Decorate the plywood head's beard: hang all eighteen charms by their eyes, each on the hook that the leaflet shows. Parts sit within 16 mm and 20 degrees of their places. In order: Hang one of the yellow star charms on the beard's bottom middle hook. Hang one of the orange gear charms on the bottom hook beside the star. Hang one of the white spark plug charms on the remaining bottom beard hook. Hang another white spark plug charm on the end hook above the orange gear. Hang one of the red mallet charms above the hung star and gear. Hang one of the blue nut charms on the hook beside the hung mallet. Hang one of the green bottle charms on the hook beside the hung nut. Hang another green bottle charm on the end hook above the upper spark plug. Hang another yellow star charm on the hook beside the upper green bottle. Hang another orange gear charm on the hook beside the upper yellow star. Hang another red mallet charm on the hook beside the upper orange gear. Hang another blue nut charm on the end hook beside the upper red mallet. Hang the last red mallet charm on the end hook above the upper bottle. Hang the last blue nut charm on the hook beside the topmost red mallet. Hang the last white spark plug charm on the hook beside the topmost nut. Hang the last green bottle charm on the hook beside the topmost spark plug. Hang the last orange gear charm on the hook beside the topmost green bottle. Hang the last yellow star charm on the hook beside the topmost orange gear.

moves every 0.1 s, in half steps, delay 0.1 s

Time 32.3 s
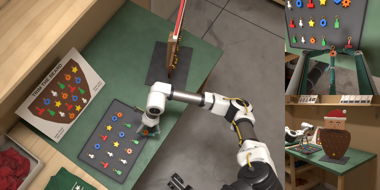C567 R495832336476594477579533552021t500485699i516509699m485508699e604775341

R591456526482496546500m513494496
R587464545490500539500
R582472566497502535500
R580480582501506531500e600452461
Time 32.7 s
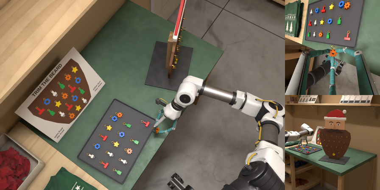C567 R509825340453582468566557549021t500485699i516510699m486509699e630766335

R579486593506508527500
R577492600509508524500
R579498604515508522500
R579504604517508522500
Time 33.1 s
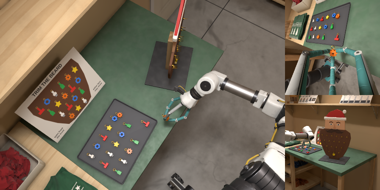C567 R522822357438574472557566549021t500485699i516510699m486509699e643759329

R580508606522508521500
R579512604523508519500
R577516606527508518500
R573518607530510518500
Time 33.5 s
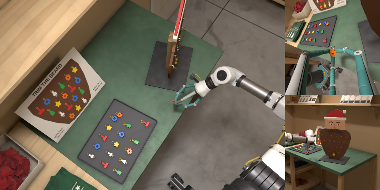C567 R535823377428568484551567554021t500485699i516510699m486509699e648760324

R564520609534510520500
R551522610537512520500
R533522611542512519500
R516522610543512518500
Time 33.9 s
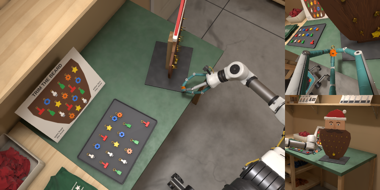C567 R545827401419559504546560566021t500485699i516510699m486509699e645770319

R501520599542512516500
R492518586536512513500
R487514563528510510500
R488508543521508505500
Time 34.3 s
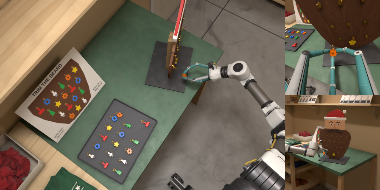C567 R545830416415549519546550574021t500485699i516510699m486509699e635780318

R492504524514506503500
R497500511
hold
R499498499
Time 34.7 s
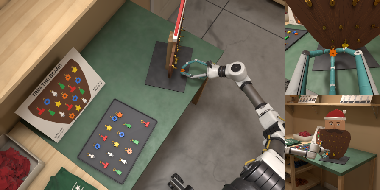C567 R543831422415546525547545576021t500485699i516510699m486509699e632783318

hold
hold
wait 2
R500496497t500509497i485493495m513493495
R497496497
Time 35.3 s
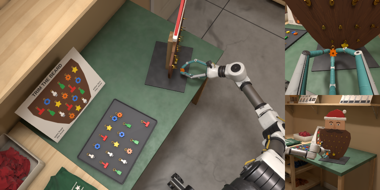C567 R543831422415546526547545576021t500485699i516510699m486509699e632783318

R496494498
R489494499
R484492501
R479494500
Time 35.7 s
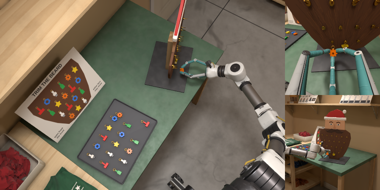C567 R542831422415546526547545576021t500485699i515510699m485509699e631783319

R477498502
R477502502
R479504503
R480504502
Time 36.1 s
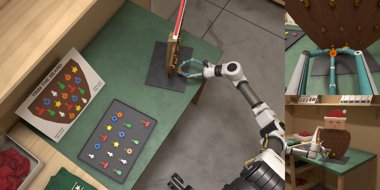C567 R538831423415546525547545576021t500485699i515510699m485509699e629784320

R483504502
R486502499
R490500498i486492495m514494495
Rt500504499i493496498m507497498
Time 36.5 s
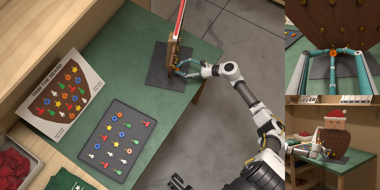C567 R535832424415546526547545576021t500485699i516510699m486509699e627784321

R497500497t500499500i499500500m500499500
Ri501501500m499500500
Rt500499500i501501500m499501500
Rt500498500i502501500m499501500
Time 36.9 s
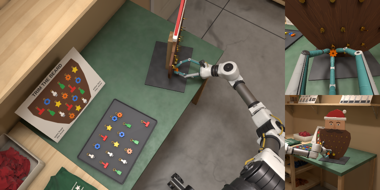C567 R535833424415546526547545576024t500484699i517511699m484510699e627785321

Rt500497500i502501500m498501500
Rt500493500i505502500m495503500
Rt500494500i503501500
Rt500495500m497501500
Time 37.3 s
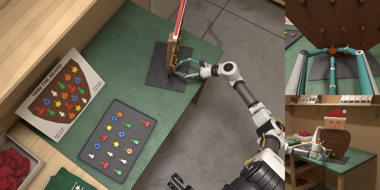C567 R535833424415546526547545576035t500477699i521513699m479512699e627785321

Rm499500500
hold
Rt500502500i499499500m501499500
R506492495t500504500i495497499m505497499
R515488492t500501500i499499500m501499500
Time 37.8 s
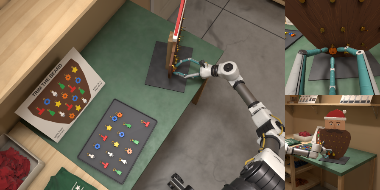C567 R535833424415546526547545576033t500477699i520512699m480511699e627784321

R525482488
R532480485
R537480475496498498500
R538480465489496497500
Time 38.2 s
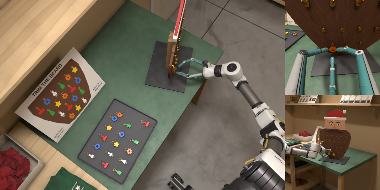C567 R540830422415546525547545576034t500476699i520512699m480511699e632783319

R537486445479494492500
R532492428468492489500
R518496410458490484500
R506500397453490481500
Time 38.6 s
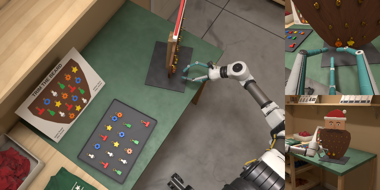C567 R546829410417554514547554569034t500476699i520512699m480511699e641775318

R490504390453490478500
R476504387454492477500
R464502389459496478500
R454500390460498480500
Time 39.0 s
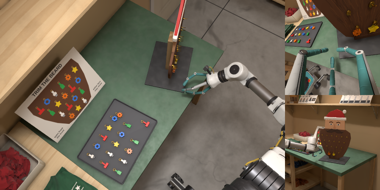C567 R543831391425566494552565555034t500476699i520512699m480511699e646765321

R446498393463500480500
R440494395465502483500e491488519
R434492398468504483500e485498519
R430492396470504484500
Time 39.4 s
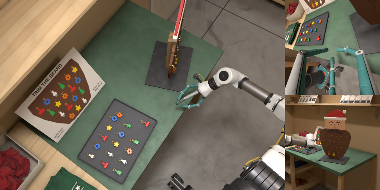C567 R534832372433571480561569540034t500476699i520512699m480511699e646761325

R427490399472502485500
R424490399475502485500
R421492401478502482500
R418492401480500481500
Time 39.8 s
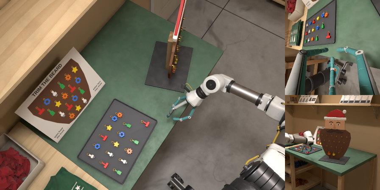C567 R520831352441574469569567528034t500476699i520512699m480511699e640763329

R415492407483500481500
R414494411485498478500
R411496414491498476500
R408496416494498473500
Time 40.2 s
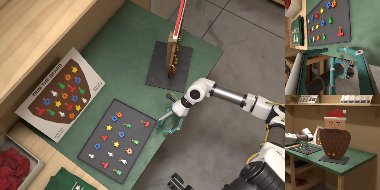C567 R508830338450578463576560523034t500476699i520512699m480511699e627770334

R406498421499500472500
R404498425501502469500
R406498426507504466500
R406500429512506465500e352528518
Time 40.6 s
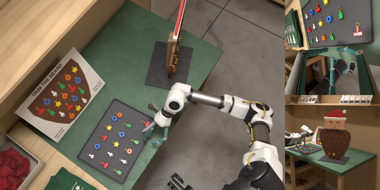C567 R490831323466587464587543523034t500476699i520512699m480511699e606777339

R406504429516508464500
R408508429520510463500
R411512426526514463500
R414516427530518465500
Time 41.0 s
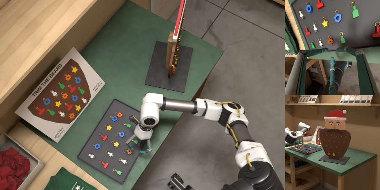C567 R476834312485596476596520521034t500476699i520512699m480511699e577780340

R424520428534520469500
R436522436534520475500
R453522448529516482500
R466518463522512488500
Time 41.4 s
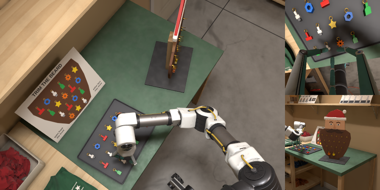C567 R466839303498600496599503512034t500476699i520512699m480511699e553780335

R481512476513506494500e458486492
R492506488507504496500e477482505
R496500493
hold
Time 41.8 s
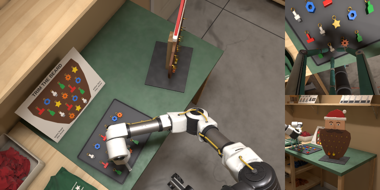C567 R465840302500600500600500510034t500476699i520512699m480511699e547778334

hold
hold
R500504497500502500500
R500510497
R500520497500504500500
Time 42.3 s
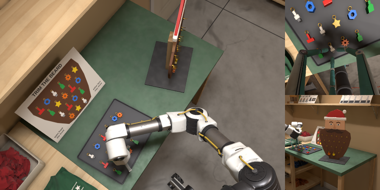C567 R465841301500600500600500509034t500476699i520512699m480511699e547778333

R500528497
R500530497
R500528497t500502500i498499500m502499500
R500520497t500504500i496498500m504498500
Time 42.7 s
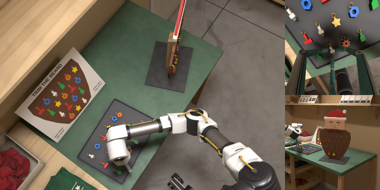C567 R465846301500600500600500508031t500478699i519511699m481511699e548780332

R500514497t500504500i496498500m504498500
Rt500504500i496498500m504498500
Rt500504500i496498500m504498500
Rt500504500i496498500m504498500
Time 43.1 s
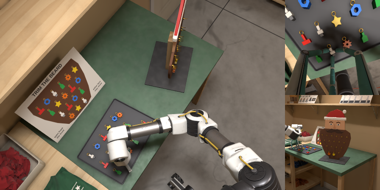C567 R465847301500600500600500508022t500482699i515509699m485508699e548780332

Rt500504500i496498500m504498500
Rt500501500i501500500m500500501
Rt500503499i495497498m505497498
Rt500507497i489493496m510495496
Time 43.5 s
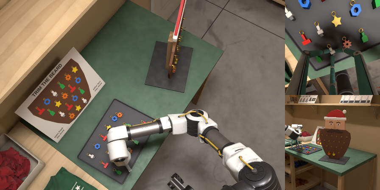C567 R465847301500600500600500508019t500484699i515509699m487507700e548780332

Rm510494496
Rt500506498m507498498
hold
Rm506500499
hold
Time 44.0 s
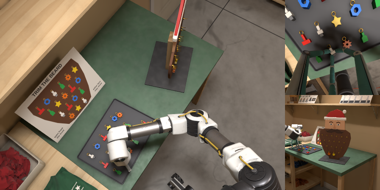C567 R465847301500600500600500508014t500486698i514509699m490504698e548780332

R497496497i490492496
R497492497
R499482499
R500472497m507501498
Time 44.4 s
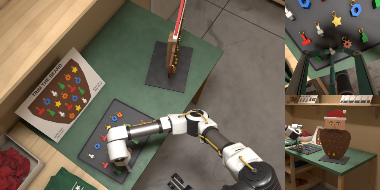C567 R464847301500600500600500508014t500486698i514508699m490505699e548780332

R504464502497500503500
R511460509491502502500
R526456525481504503500
R541456542469508507500
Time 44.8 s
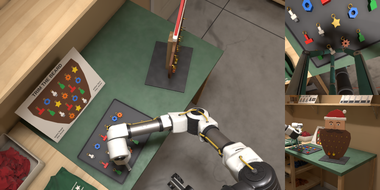C567 R466840303499600495600502507014t500487698i514508699m490505698e551778335

R564458558457510515500
R585462569449512525500
R604466579452514533500e699512516
R615472582457516539500
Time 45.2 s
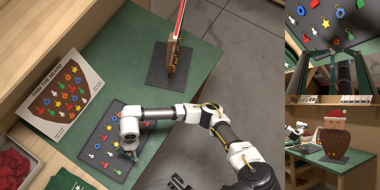C567 R478833313486594469599514498014t500487698i514508699m490505698e576779341

R621480582467518541500
R622486581477518540500
R619492581485516538500
R615496585494516535500t500504499i489492496m506501499
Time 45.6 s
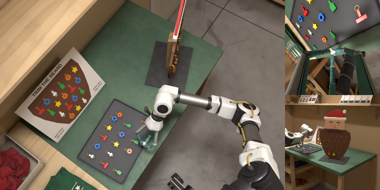C567 R495830325464583457593533485014t500487698i515508699m491505698e612776338

R609500590503514530500
R603502593507514526500
R596504597512512522500e597450464
R590506602516510521500e579458466
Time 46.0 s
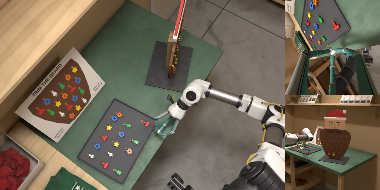C567 R513830341446575462584550478015t500486698i515508699m490506699e635767331

R586504606520510519500e561466469
R581504610523508517500
R577502611525506515500i489491495m505502498
R573502612525506515500
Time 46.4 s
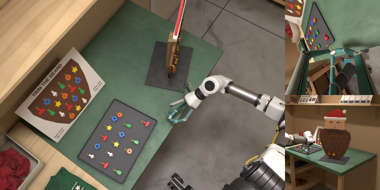C567 R528831363435571475576563481015t500486698i515508699m491506699e644761327

R570500615526506514500
R567500615528506515500
R564498618530508516500
R561500618532508514500
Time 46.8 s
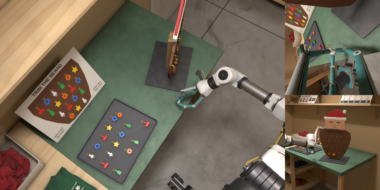C567 R539831385427568488569572489015t500486698i515508699m491506698e645763324

R555498620535508514500
R550500620536508513500
R542500624538508512500
R534502626539508510500
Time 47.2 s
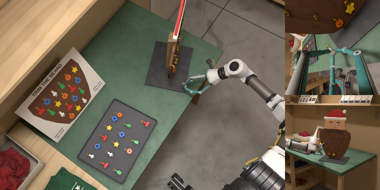C567 R548831408422562504562578502015t500486698i515508699m491506698e641769324

R524502627542510508500
R515502627544510506500
R507502621541510503500
R500502610537510502500
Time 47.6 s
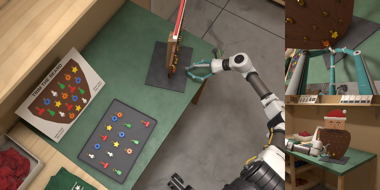C567 R551831429419555520559579516015t500486698i515508699m491506698e630775328

R496500590531510499500
R494500568524508497500
R495498542516506496500t501504499i488492495m504502499
R496496522
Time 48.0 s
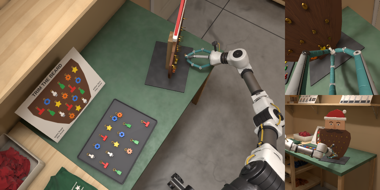C567 R551832445421551533560576527015t500486698i515508699m491506698e620777333

R498496510
R500494503501502499500
R500496497501502499500
hold
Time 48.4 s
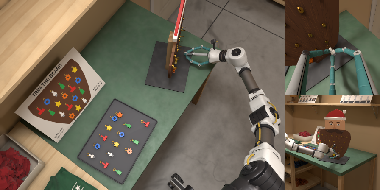C567 R550832448421551535561575528015t500486698i515508699m490506698e618776334

hold
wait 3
R500494494
hold
R500494494
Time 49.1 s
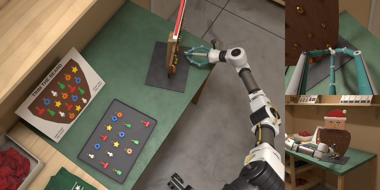C567 R550832448422551536561574528015t500486698i515508699m490506698e619777334

hold
hold
R496496496
R492496497
R486496499t501504499i488492496m504501500
